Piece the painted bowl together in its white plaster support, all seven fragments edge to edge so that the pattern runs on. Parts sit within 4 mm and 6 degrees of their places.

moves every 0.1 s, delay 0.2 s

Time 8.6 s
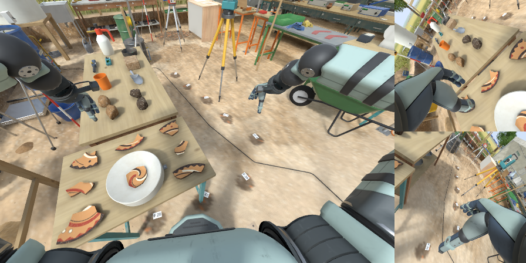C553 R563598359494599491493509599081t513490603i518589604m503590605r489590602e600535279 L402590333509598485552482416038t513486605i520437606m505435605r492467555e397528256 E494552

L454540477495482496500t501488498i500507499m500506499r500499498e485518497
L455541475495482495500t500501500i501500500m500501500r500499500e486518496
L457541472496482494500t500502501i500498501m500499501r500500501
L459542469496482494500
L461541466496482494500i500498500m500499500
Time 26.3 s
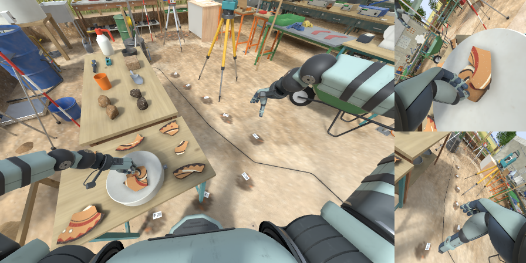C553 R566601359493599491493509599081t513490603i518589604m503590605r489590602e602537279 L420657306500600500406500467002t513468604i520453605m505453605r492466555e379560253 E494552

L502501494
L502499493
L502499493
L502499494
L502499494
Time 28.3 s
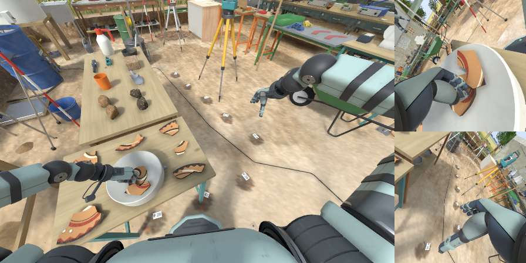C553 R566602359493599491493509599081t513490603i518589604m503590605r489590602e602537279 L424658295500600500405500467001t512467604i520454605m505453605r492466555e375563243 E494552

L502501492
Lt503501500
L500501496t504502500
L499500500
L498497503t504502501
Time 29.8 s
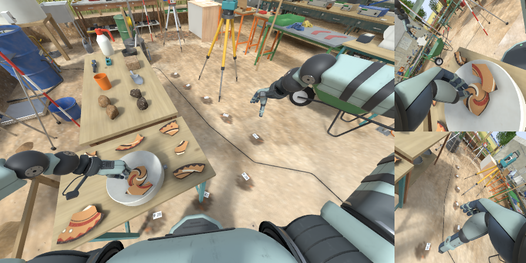C553 R566601359493599491493509599081t513490603i518589604m503590605r489590602e602537279 L424638295500600500405500468002t513468605i520453605m505453605r492466555e374564232 E494552

hold
L503497500501505495500
L507496503502511489500
L513502507501516484500
L518510510500519481500
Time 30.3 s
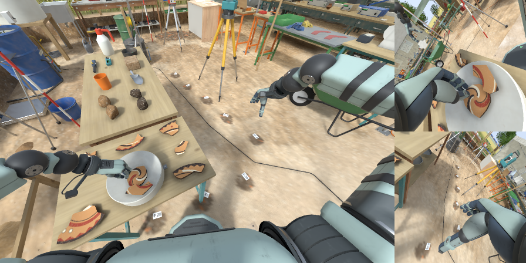C553 R566601359493599491493509599081t513490603i518589604m503590605r489590602e602537279 L426637296508600501404508475002t513468605i520453605m505453605r492466555e374563234 E494552

L523520512498521479500e517493563
L526527512497522479500e523507571
L524529506497518482500e522522559
L520527501497513486500
L512516498498507492500
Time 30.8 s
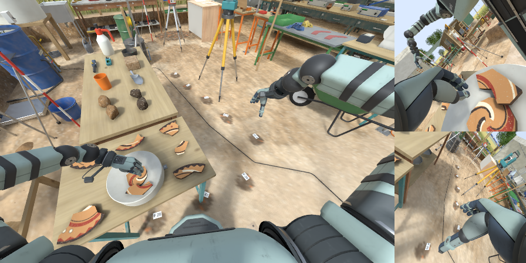C553 R566602359493599491493509599081t513490603i518589604m503590605r489590602e602537279 L438647300541591489409542508002t513468605i520453605m505453605r492466555e383563263 E494552

L505506497
hold
hold
L503502499
L507505499
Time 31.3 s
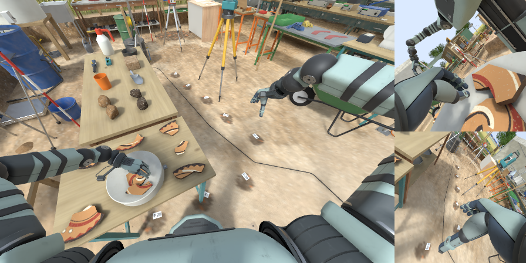C553 R566601359493599491493508599081t513490603i518589604m503590605r489590602e602537279 L441652300546587485413548513002t513468605i520453605m505453605r492466555e385568268 E494552

L509507498
L508507498501500500500
L506506498
L504505498
L500504496
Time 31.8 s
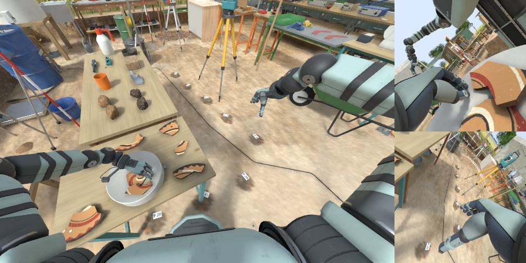C553 R566601359493599491493509599081t513490603i518589604m503590605r489590602e602537279 L445655300546587485413548513002t513468605i520453605m505453605r492466555e386570270 E494552

L497502494
L497502493
L497502494
L497502494t501501500
L497501494
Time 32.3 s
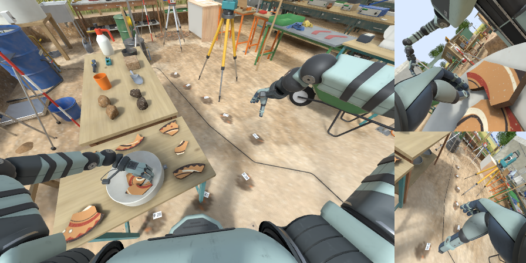C553 R566601359493599491493509599081t513490603i518589604m503590605r489590602e602537279 L444656298546587486413548513001t512467605i520453605m505453605r492466555e386570269 E494552

L497501494m501500501
L498501494
L498501494t501501500
L498501494
L498501494m500499500
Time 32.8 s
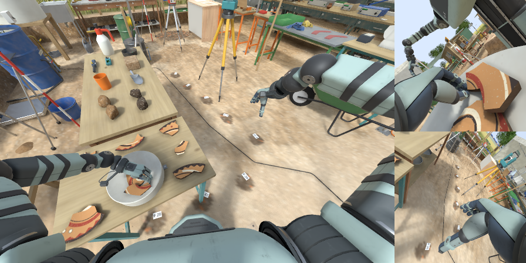C553 R566601359493599491493509599081t513490603i518589604m503590605r489590602e602537279 L443656296546587486413548513001t512468604i520453605m506454606r492466555e385570268 E494552

L498501494t501501500
L498501495
L498501495
L498501495t501501500
L498501495
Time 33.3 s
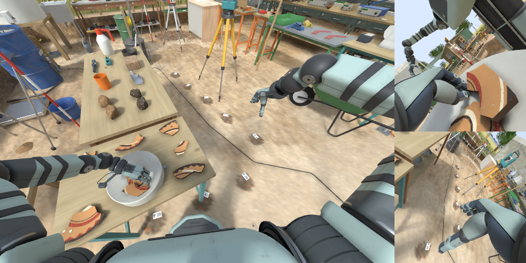C553 R566601359493599491493509599081t513490603i518589604m503590605r489590602e602537279 L442656295546587485413548513002t513468604i520454605m506453606r492466555e385570268 E494552

L498501495
L498501494
L498501494t500500501
L498501494
L498501494t500499501i501499501
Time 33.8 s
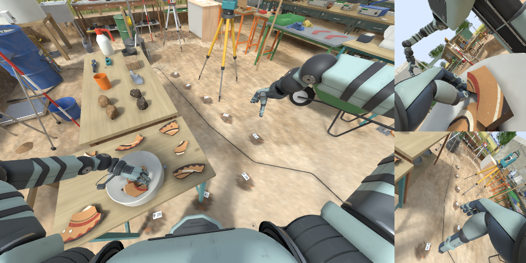C553 R566601359493599491493509599081t513490603i518589604m503590605r489590602e602537279 L441656294546587486413548513003t513469604i520454605m506453606r492466555e384569267 E494552

L498501495t501500500
L498501495
L499501496
L501500499
L502497502
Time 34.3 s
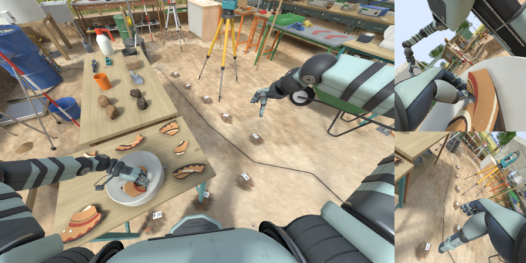C553 R566601359493599491493509599081t513490603i518589604m503590605r489590602e602537279 L440656293546587486413548513002t513468605i520454606m506453606r492466555e384569266 E494552

L497489503
L492480504
L491473502500500501500
L493470501i499500499
L494469500
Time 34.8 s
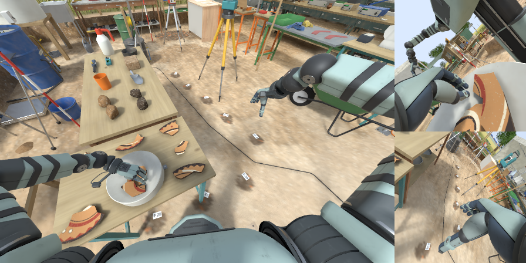C553 R566601359493599491493509599081t513490603i518589604m503590605r489590602e602537279 L438649295546588485413548513002t513468605i521453606m506453606r492466555e383564264 E494552

L495470500
L497481500
hold
hold
hold
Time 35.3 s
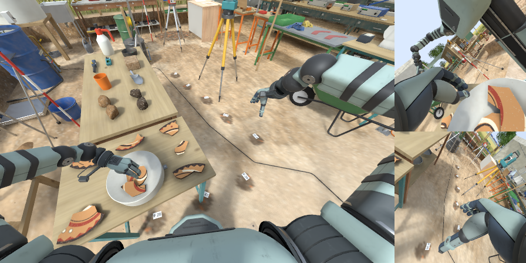C553 R566601359493599491493509599081t513490603i518589604m503590605r489590602e602537279 L436638295546588485413548513002t513468605i520453605m506453606r492466555e382557259 E494552

hold
hold
L491498501503500508500
L479498504506501517500e508474500
L467509508509501525500e514471507
L461524509509501528500e517478515
